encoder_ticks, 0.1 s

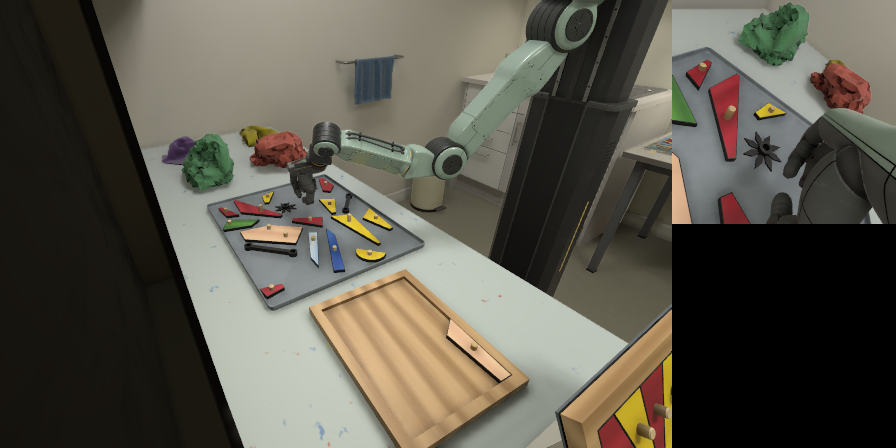R joints 18 33 77 -37 -95 64, 659 -307 59, 0 -3 -100, 0 -100 3, 9, tips 22 36 129, 23 77 130, 8 53 89, -13 49 80. Torso joints 606. Base. Camera 1035 582 566, -41 -74 -53, -87 49 -2
2248,2425,2925,1629,965,2777,9,22,36,129,23,77,130,8,53,89,-13,49,80,606,0,0,2048

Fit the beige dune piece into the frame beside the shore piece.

2246,2430,2912,1628,969,2781,10,22,36,129,23,77,130,8,53,89,-13,49,79,606,27,0,2053
